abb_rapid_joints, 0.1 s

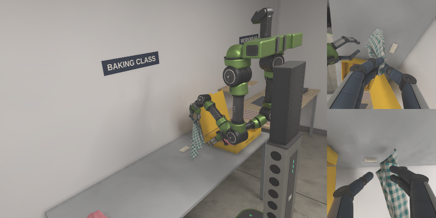R joints -64 -6 87 -61 -91 -17, 414 59 178, 75 21 -62, -26 96 1, 36, tips 0 -27 145, 12 26 147, -12 26 147. L joints -12 -6 132 -12 -75 -150, 493 136 377, 24 -19 -95, 94 28 19, 0, tips 0 5 145, 12 -3 147, -12 -3 147. Torso joints 840. Base. Camera -569 1332 1040, 73 -61 -32, -66 -74 -10
T_ROB_R: MoveAbsJ [-64.0,-5.6,87.4,-60.6,-90.8,-16.7], vmax, fine, tool0;
T_ROB_R: g_MoveTo 35.7;
T_ROB_R: Set_thumb [0.0,-26.9,145.4];
T_ROB_R: Set_index [11.5,25.9,146.7];
T_ROB_R: Set_middle [-11.5,25.9,146.7];
T_ROB_L: MoveAbsJ [-12.0,-6.0,132.2,-11.9,-74.9,-149.7], vmax, fine, tool0;
T_ROB_L: g_MoveTo 0.0;
T_ROB_L: Set_thumb [0.0,4.6,144.8];
T_ROB_L: Set_index [11.5,-2.9,146.7];
T_ROB_L: Set_middle [-11.5,-3.2,147.3];
Set_torso [839.9];
Set_base [0.0,0.0,0.0];

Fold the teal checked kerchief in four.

T_ROB_R: MoveAbsJ [-61.8,-3.8,85.0,-61.0,-88.7,-17.4], vmax, fine, tool0;
T_ROB_R: g_MoveTo 24.6;
T_ROB_R: Set_thumb [0.0,-18.9,142.4];
T_ROB_R: Set_index [11.5,18.9,144.7];
T_ROB_R: Set_middle [-11.5,18.9,144.7];
T_ROB_L: MoveAbsJ [-12.1,-6.0,132.3,-11.9,-74.9,-149.7], vmax, fine, tool0;
T_ROB_L: g_MoveTo 0.6;
T_ROB_L: Set_thumb [0.0,-18.4,131.0];
T_ROB_L: Set_index [11.5,16.6,136.2];
T_ROB_L: Set_middle [-11.5,17.0,136.1];
Set_base [0.1,-0.2,0.0];
